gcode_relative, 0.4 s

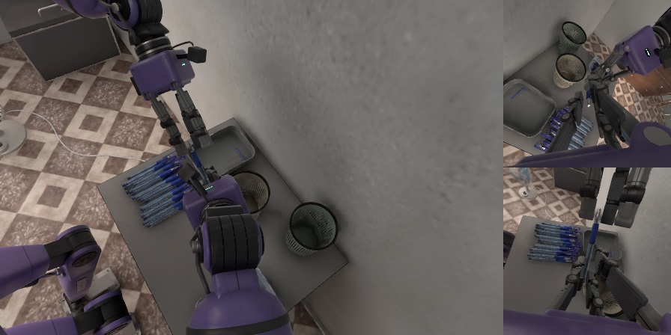R 482 -65 785, 22 64 -73, 98 -17 14, 9. L 499 10 842, -3 -74 -67, -60 -52 61, 17. Camera 372 -296 1347, 33 34 -88, 82 -57 8

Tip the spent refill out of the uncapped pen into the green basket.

T1 G91 G1 X0.0 Y0.0 Z0.0 A0.0 B0.0 C0.0 S0.0
T2 G91 G1 X-9.8 Y-2.6 Z3.3 A9.5 B-33.7 C-35.3 S17.0
